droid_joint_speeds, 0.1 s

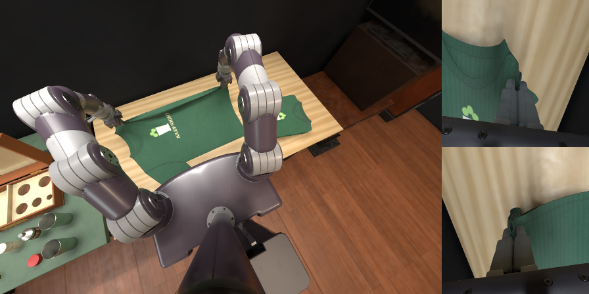R joints 14 45 29 63 0 30 -104, 586 -317 141, 23 -6 -97, -97 0 -23, 6. L joints 11 50 16 75 0 26 -101, 584 294 139, 23 5 -97, 97 -1 23, 5. Torso joints 786. Base. Camera -6 -24 835, 32 -15 -94, -42 -91 0

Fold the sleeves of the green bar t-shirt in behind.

[-0.04, -0.48, 0.13, 0.34, -0.08, -0.27, 0.10, 0.92, 0.04, -0.43, 0.08, 0.33, 0.07, -0.25, -0.10, 0.98, 0.000, 0.000, 0.000, 0.00]
